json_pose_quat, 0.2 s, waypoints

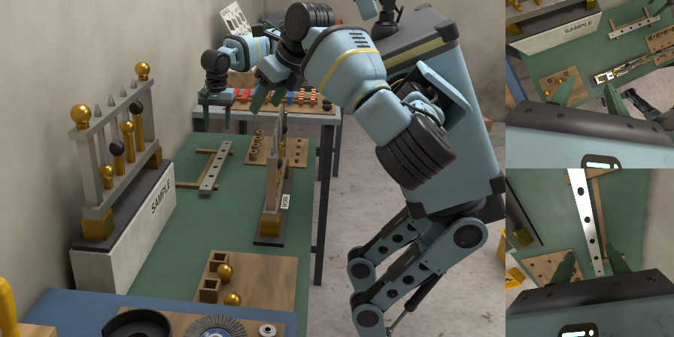R 596 -135 159, 0 -2 -100, 100 1 0, 57. L 380 339 396, 41 -29 -86, -57 -82 0, 56. Base. Camera 264 1311 718, 13 -89 -44, -99 -15 0
{"right": {"position": [0.596, -0.135, 0.159], "rotation": [0.007, 0.703, 0.712, -0.004], "gripper": 0.057}, "left": {"position": [0.380, 0.339, 0.396], "rotation": [0.080, 0.922, -0.287, 0.248], "gripper": 0.056}, "base": [0.000, 0.000, 0.000]}

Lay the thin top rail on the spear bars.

{"right": {"position": [0.597, -0.134, 0.110], "rotation": [0.008, 0.703, 0.711, -0.002]}, "left": {"position": [0.381, 0.339, 0.396], "rotation": [0.079, 0.922, -0.287, 0.247]}}
